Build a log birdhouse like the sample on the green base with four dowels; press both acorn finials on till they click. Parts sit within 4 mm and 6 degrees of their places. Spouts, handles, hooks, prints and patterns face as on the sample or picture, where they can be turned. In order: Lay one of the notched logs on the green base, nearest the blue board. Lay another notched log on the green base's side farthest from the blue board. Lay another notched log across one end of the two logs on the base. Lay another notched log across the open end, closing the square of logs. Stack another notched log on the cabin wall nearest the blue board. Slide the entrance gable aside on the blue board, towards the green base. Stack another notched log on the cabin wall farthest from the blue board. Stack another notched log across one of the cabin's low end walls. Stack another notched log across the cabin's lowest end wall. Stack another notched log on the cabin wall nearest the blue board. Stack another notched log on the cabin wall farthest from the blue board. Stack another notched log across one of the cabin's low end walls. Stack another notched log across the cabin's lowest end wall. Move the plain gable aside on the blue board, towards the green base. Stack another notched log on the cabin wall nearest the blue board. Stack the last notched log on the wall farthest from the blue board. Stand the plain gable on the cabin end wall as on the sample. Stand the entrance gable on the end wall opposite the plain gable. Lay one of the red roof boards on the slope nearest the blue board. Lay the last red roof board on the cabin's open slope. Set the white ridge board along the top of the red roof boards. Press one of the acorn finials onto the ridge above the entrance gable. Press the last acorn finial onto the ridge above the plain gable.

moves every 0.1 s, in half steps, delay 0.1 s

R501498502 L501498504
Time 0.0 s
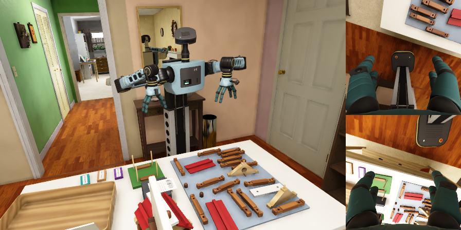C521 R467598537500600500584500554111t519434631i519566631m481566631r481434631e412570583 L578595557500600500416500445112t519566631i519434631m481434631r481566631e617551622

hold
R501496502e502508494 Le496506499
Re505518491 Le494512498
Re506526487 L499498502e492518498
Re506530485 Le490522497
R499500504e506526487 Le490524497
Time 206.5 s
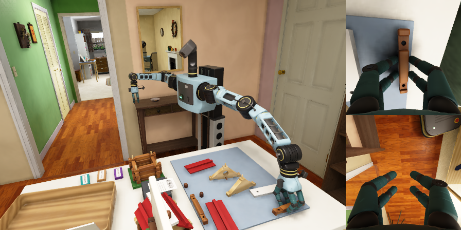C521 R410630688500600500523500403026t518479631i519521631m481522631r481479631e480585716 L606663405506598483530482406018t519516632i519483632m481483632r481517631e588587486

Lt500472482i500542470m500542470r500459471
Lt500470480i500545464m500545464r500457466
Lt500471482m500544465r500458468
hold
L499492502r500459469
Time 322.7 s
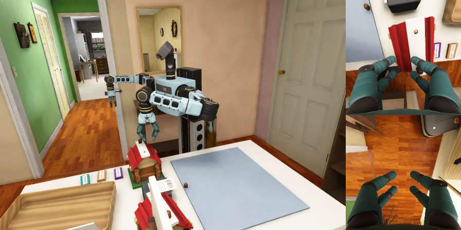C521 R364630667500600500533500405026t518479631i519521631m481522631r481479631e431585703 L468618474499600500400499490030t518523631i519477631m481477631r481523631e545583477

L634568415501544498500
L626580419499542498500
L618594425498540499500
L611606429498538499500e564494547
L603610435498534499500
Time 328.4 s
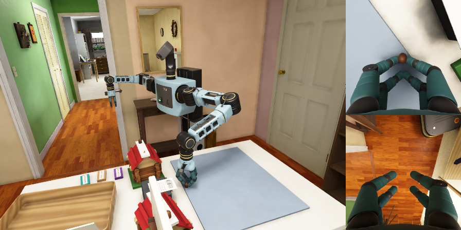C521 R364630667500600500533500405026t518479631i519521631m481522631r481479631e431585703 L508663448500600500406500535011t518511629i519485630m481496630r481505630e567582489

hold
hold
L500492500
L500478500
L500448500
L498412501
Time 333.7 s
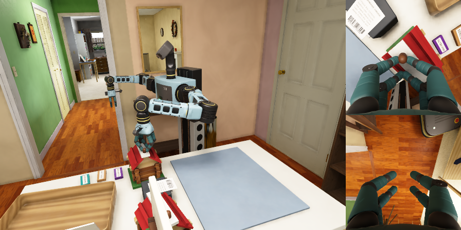C521 R364630668500600500533500405026t518479631i519521631m481522631r481479631e431585703 L461624465499600499406500535010t519512629i519485630m481496630r481505630e535586474

L502496499
hold
hold
hold
Lt500477487i500535478m500533474r500467475
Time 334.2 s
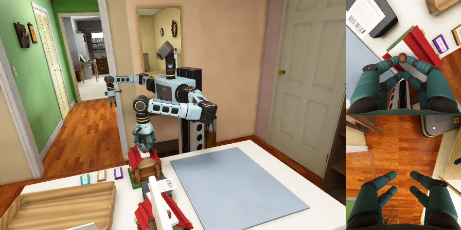C521 R364630667500600500533500405026t518479631i519521631m481522631r481479631e431585703 L461623464500600500407500536011t519512629i519485630m481496630r481505630e535586474

Lt500492497i500513495m500513494r500487494
Lt500501500i500499500m500499500r500501500
Lt500503500i500497500m500497500r500503500
Lt500504500i500495500m500495500r500505500
Lt500518500i500482500m500478500r500521500
Lt500520500m500478500r500522500
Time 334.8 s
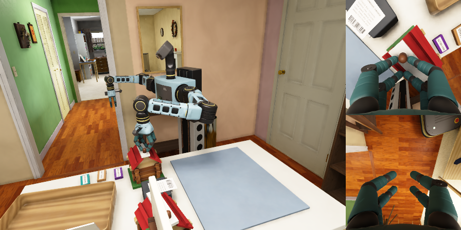C521 R364630667500600500533500405026t518479631i519521631m481522631r481479631e431585703 L461623464500600500407500536026t519520630i519478631m481488631r481512631e535586474

Lt500511501i500490500m500482500r500518500
Li500498500
Lm500496500r500504500
hold
hold
hold
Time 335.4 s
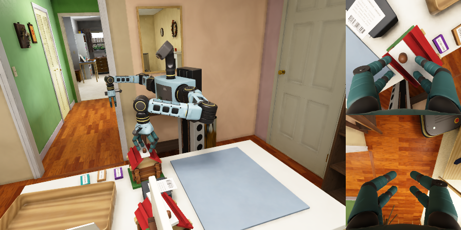C521 R364630667500600500533500405026t518479631i519521631m481522631r481479631e431585703 L461623464500600500407500535046t519531631i519469631m481470631r481530631e535586474

hold
L502498501
L502488501
L504472501
L522452504
L547436509
L583436517
L611442525
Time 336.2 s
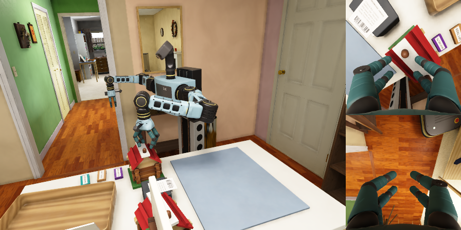C521 R364630667500600500533500405026t518479631i519521631m481522631r481479631e431585703 L465616465500600500407500536046t519531631i519469631m481470631r481530631e539583475

L627454529
L627460529
L613466525e593494547
L594472520e574498541
L569480515e552504531
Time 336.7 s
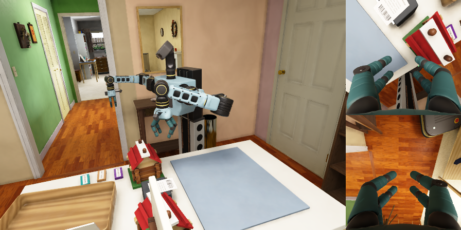C521 R364630667500600500533500405026t518479631i519521631m481522631r481479631e431586703 L489606471499600499407499536046t519531631i519469631m481470631r481530631e559581483

L547488511
L527494508
hold
hold
hold
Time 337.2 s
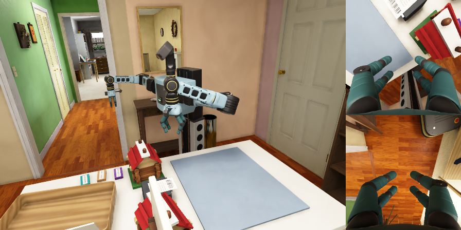C521 R364630667500600500533500405026t518479631i519521631m481522631r481479631e430586703 L495605472500600500407500536046t519531631i519469631m481470631r481530631e563581486

hold
hold
hold
hold
hold
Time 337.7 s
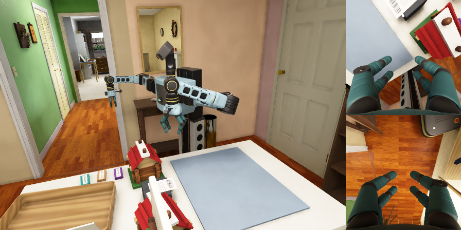C521 R364630667500600500533500405026t518479631i519521631m481522631r481479631e431586703 L495605472500600500407500535046t519531631i519469631m481470631r481530631e563581486

hold
hold
hold
hold
hold
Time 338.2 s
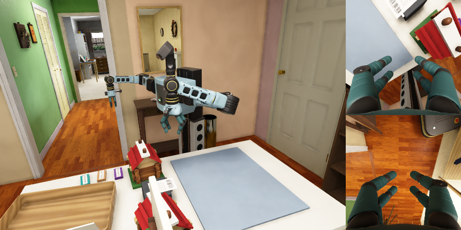C521 R364630667500600500533500405026t518479631i519521631m481522631r481479631e431586703 L495605472500600500407500535046t519531631i519469631m481470631r481530631e563581486

done
